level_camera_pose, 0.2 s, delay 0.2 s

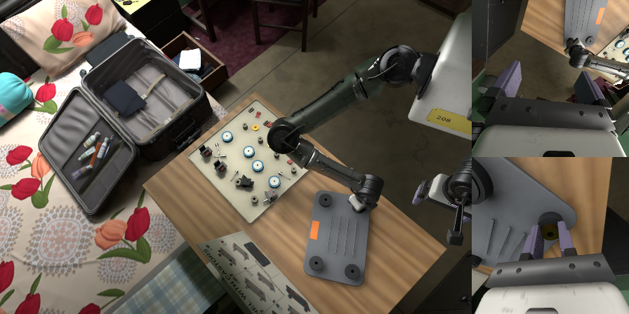R 272 1249 375, 0 100 1, 86 0 51, 28. L 364 833 238, 0 100 0, -88 0 48, 94. Base. Camera 1299, -14 89 43, 99 15 0
R568812344500600501586500551028 L591708309500600500412500548094 B500500500

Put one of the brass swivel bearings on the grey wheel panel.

R568813343500600501586500551022
